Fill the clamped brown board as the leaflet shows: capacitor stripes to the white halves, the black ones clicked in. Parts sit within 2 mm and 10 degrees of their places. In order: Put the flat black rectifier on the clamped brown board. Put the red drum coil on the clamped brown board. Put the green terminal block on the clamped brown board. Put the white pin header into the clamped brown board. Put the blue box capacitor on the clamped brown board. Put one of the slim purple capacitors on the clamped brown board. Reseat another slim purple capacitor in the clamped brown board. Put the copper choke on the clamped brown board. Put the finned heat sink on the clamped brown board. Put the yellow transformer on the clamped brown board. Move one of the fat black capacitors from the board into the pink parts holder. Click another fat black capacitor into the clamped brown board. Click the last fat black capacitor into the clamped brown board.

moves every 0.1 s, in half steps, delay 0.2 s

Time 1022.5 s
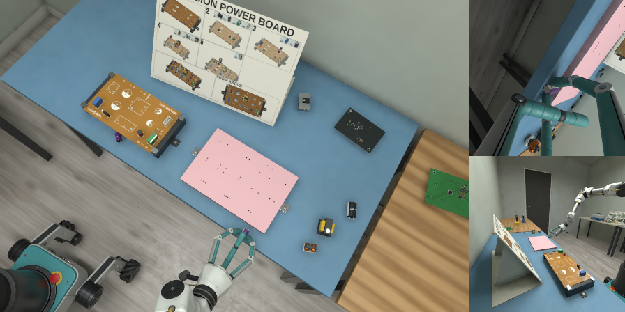C570 R514744280544558568531419549043t500554654i513507700m488507700e464624184

Ri494499499
Ri493499498m506500499
hold
R498496501
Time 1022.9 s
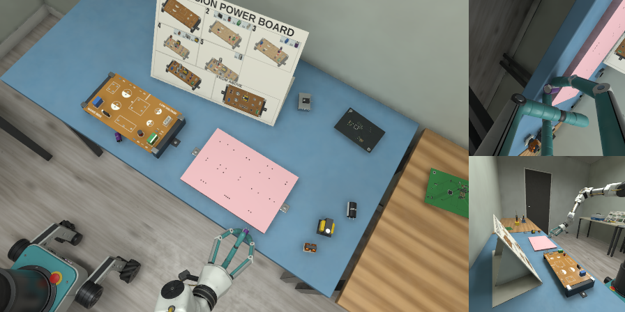C570 R514744280544558568531419549042t500554654i513507701m488507701e464624184

R498486501
R496474502
R496464502
R498460501
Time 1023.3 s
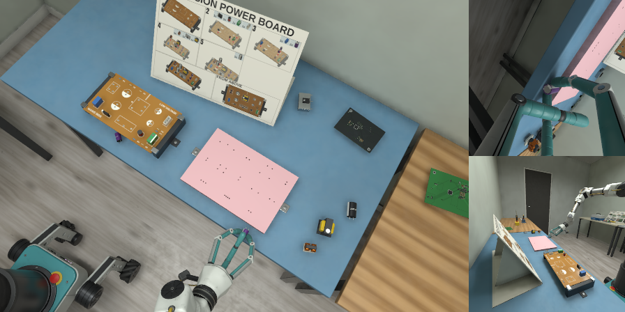C570 R514743280544558568531419549042t500554654i513507701m488507701e464623184

R498446501
R498432501
R498420501
R496422502
